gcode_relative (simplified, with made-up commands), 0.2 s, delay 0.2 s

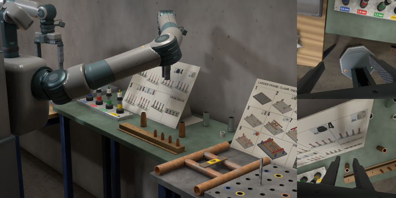R 580 -406 226, 0 1 -100, -69 -72 -1, 36. L 384 119 241, 0 0 -100, 0 -100 0, 128. Base. Camera -1234 -1517 757, 80 53 -29, 55 -83 -1

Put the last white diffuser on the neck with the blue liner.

T1 G91 G1 X-1.9 Y-46.8 Z-10.8 A0.1 B0.2 C-1.1 S36.2
T2 G91 G1 X0.0 Y-0.4 Z0.1
